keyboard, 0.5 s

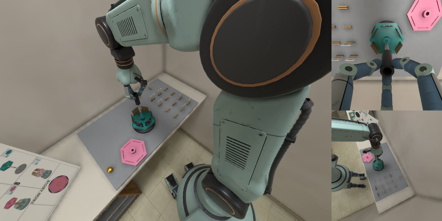R -143 371 364, 0 100 0, -95 0 -31, 18, tips 0 -18 146, 16 8 146, -13 8 146. Base. Camera 1498, 0 81 59, 100 0 0

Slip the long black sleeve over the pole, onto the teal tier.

> f33 w2 k1 x15
